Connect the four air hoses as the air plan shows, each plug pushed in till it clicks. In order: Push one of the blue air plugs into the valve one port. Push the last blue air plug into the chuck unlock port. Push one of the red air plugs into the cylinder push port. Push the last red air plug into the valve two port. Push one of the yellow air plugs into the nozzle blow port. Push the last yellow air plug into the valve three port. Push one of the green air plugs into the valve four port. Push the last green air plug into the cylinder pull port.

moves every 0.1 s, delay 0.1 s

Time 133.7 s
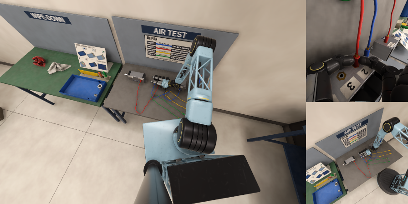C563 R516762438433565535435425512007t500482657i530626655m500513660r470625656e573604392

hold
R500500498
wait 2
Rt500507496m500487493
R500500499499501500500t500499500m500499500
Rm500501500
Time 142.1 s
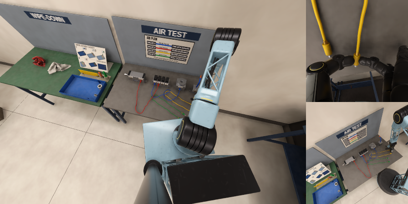C563 R625766365519598493553496585008t500482656i530609669m500514658r470595676e592585381

R499448502503496500500t500505497m500491495r500498501
R499445505505492501500t500507497i500498501m500489494r500501500
R499449507508488501500t500508496i500496502m500486492
R498457509510486500500t500510495i500496502m500484491r500502499
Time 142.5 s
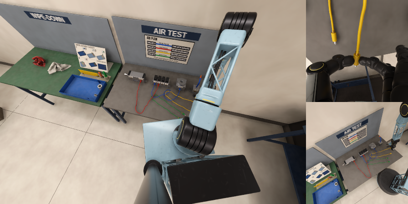C563 R625744367519598500545491589008t500482657i530605672m500514658r470593677e593559369

R498466509511485499500t500511494m500482489
R498473510512484498500t500513493i500497502m500480487
R498478510512484498500t500513492i500497502m500479486
R498481510512483497500t500515492i500497501m500477486
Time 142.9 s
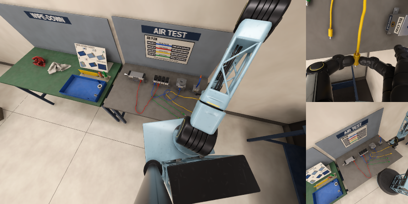C563 R625731371520597517528478593008t500482657i530601674m500514658r470594677e597549360

R498483511511483496500i500499500
R497485511511484496500
R497488511511484495500i500498501m500476484
R499490511511484494500
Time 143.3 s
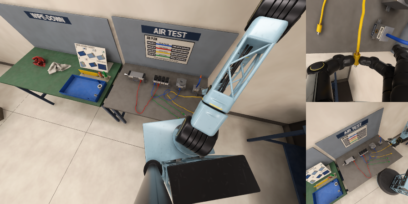C563 R623724376519592536504463593008t500483657i530599675m500514659r470594676e601545353

R498492511510484493500
R498494512509484492500
R497497513508483492500
R498500513507483491500
